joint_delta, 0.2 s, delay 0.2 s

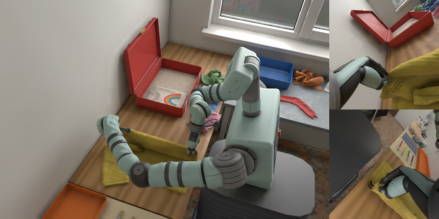R joints 61 31 -56 141 97 -119 60, 278 -15 94, 1 -24 -97, 8 97 -24, 0, tips 13 36 102, 19 46 105, 3 46 104. L joints 79 30 -53 63 107 -59 -13, 649 -11 95, 0 -20 -98, -42 89 -18, 0, tips 14 -34 103, 17 -48 105, 3 -45 104. Torso joints 152. Base. Camera 127 923 1171, 22 -71 -67, -94 -34 4

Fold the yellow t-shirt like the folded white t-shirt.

R624433470439571485591500t504524487i497480490m500493497 L481559536544552476485500t503474486i499520490m501509496 B500500500
